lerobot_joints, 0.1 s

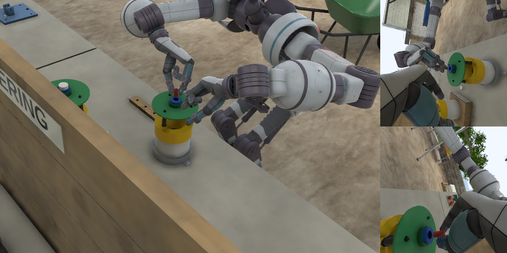R joints 125 8 -63 84 108 -64 -70, 709 304 284, 36 49 -80, -68 72 14, 0, tips 22 44 153, 24 72 155, 9 55 79. L joints -9 110 60 80 148 -76 -115, 765 476 327, 64 -21 -74, 32 95 0, 31, tips 21 -22 153, 21 -94 154, 9 -54 93. Torso joints 272. Camera 1360 1361 1159, -43 -63 -64, -86 51 8
{"right_j1.pos": 125.3, "right_j2.pos": 8.4, "right_j3.pos": -63.4, "right_j4.pos": 83.8, "right_j5.pos": 108.2, "right_j6.pos": -64.0, "right_j7.pos": -69.5, "right_grip.pos": 0, "right_thumb_x.pos": 21.7, "right_thumb_y.pos": 44.0, "right_thumb_z.pos": 152.8, "right_index_x.pos": 24.3, "right_index_y.pos": 71.6, "right_index_z.pos": 154.8, "right_middle_x.pos": 8.6, "right_middle_y.pos": 55.1, "right_middle_z.pos": 78.8, "left_j1.pos": -8.6, "left_j2.pos": 110.1, "left_j3.pos": 60.2, "left_j4.pos": 80.0, "left_j5.pos": 147.6, "left_j6.pos": -75.6, "left_j7.pos": -115.2, "left_grip.pos": 26, "left_thumb_x.pos": 21.5, "left_thumb_y.pos": -22.3, "left_thumb_z.pos": 153.3, "left_index_x.pos": 21.5, "left_index_y.pos": -93.6, "left_index_z.pos": 154.5, "left_middle_x.pos": 8.8, "left_middle_y.pos": -54.1, "left_middle_z.pos": 93.0, "t1.pos": 272.4}

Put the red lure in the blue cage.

{"right_j1.pos": 127.6, "right_j2.pos": 6.3, "right_j3.pos": -64.5, "right_j4.pos": 80.0, "right_j5.pos": 109.5, "right_j6.pos": -68.3, "right_j7.pos": -68.2, "right_grip.pos": 0, "right_thumb_x.pos": 22.5, "right_thumb_y.pos": 51.7, "right_thumb_z.pos": 150.1, "right_index_x.pos": 25.7, "right_index_y.pos": 64.5, "right_index_z.pos": 152.2, "right_middle_x.pos": 8.6, "right_middle_y.pos": 55.1, "right_middle_z.pos": 78.7, "left_j1.pos": -8.6, "left_j2.pos": 110.0, "left_j3.pos": 60.2, "left_j4.pos": 79.9, "left_j5.pos": 147.6, "left_j6.pos": -75.7, "left_j7.pos": -115.3, "left_grip.pos": 26, "left_thumb_x.pos": 21.2, "left_thumb_y.pos": -22.1, "left_thumb_z.pos": 153.3, "left_index_x.pos": 21.2, "left_index_y.pos": -94.3, "left_index_z.pos": 154.3, "left_middle_x.pos": 8.8, "left_middle_y.pos": -54.2, "left_middle_z.pos": 92.8, "t1.pos": 272.4}
